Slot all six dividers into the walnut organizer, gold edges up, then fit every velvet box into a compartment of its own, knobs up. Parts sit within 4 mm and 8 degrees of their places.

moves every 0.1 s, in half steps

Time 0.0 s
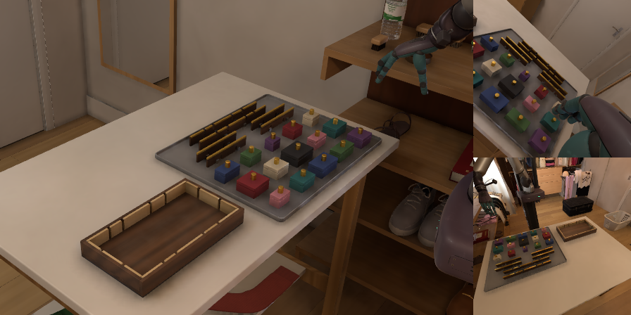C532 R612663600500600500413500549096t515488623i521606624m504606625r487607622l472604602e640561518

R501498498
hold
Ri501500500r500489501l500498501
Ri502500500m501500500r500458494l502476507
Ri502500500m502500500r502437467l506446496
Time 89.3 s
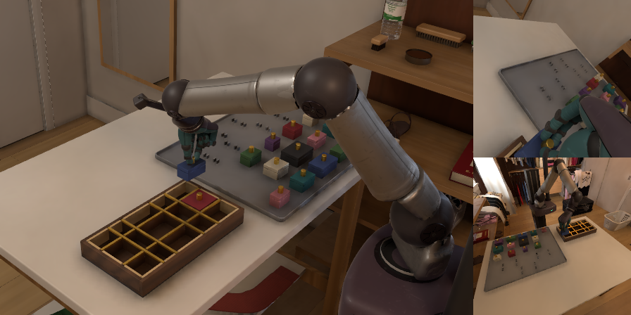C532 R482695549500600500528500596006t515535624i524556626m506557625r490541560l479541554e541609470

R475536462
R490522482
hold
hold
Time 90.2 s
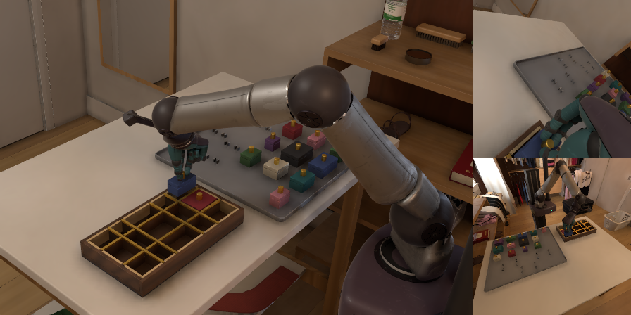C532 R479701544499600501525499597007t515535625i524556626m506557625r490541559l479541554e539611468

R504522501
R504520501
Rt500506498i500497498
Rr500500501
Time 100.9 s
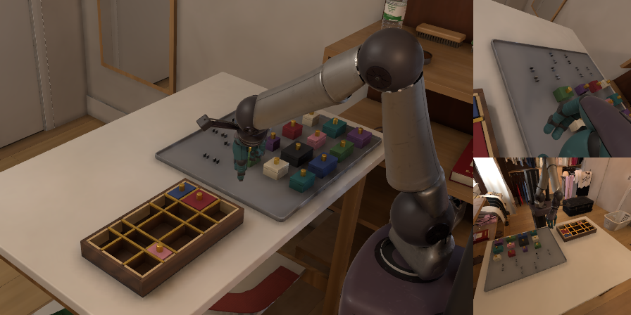C532 R515700551501600499502501600026t515526624i523567625m506567625r491541566l479539559e564594470

R600498639501538503500
R598504638502536501500
R594514632500532500500
R579532608500522500500
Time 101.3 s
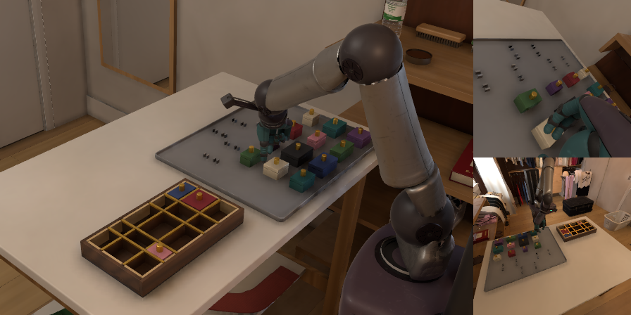C532 R530701572500600499522501598026t515526624i523567625m506567625r491541566l479539559e558597480

R560544578
R535538544
hold
R506508506
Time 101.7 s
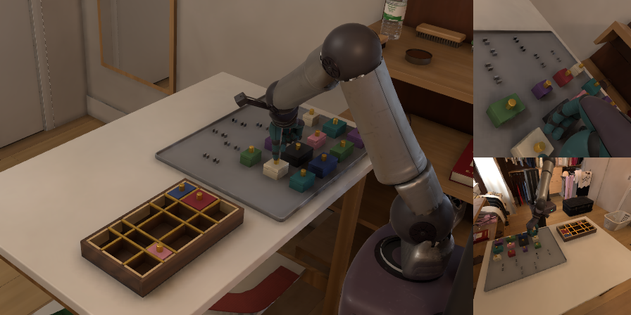C532 R537706583500600499527501596026t515526624i523567625m506567625r491541566l479539559e553600489

hold
hold
hold
R501512498502502501500t500505500i500496500m500495500
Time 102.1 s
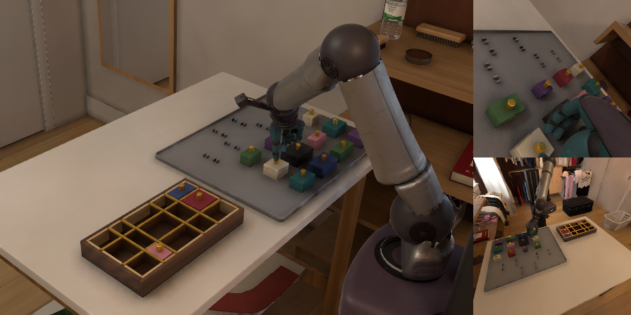C532 R538707583500600499527501596026t515526624i523567625m506567625r491541566l479539559e553600489

R501526498
R501532498t500505500i500496500m500495500
R501526498t500505500i500496500m500495500
Rt500505500i500496500m500495500
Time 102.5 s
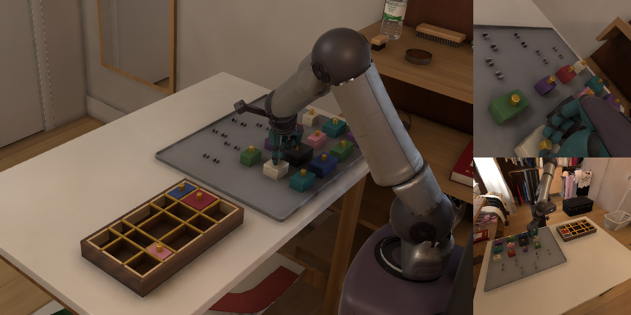C532 R537711583500600500528500596013t515533625i523561625m506560625r491541566l479539559e549602489

Rt500505500i500496500m500495500
R502502501t500505500i500496500m500495500
Rt499500500i500496500m500499500
Rt500499499i500495500
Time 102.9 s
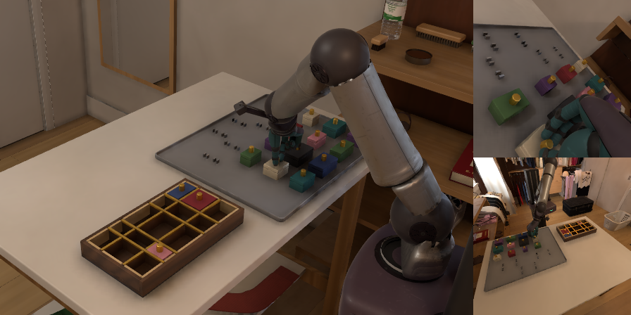C532 R537712583500600500528500596008t515534625i524557626m506557626r491541566l479539559e549603489

Rt500507498i500499500m500497499
Rt501509498i500500499r500500497l500501498
R503496499t501508498l500500497
R503472499
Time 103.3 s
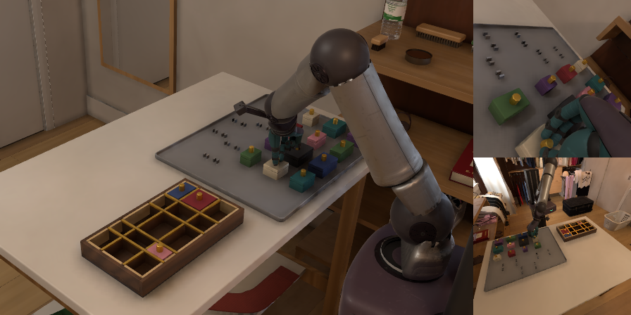C532 R537712582500600500528500596007t516536625i524558625m507557626r491541563l479539557e549603489

R499442497i499498499m500497498r499500497l500500498
R485408478i499497499m500496498l500501498
R468394453r500501498e570456446
R446412420l500501499e563464435
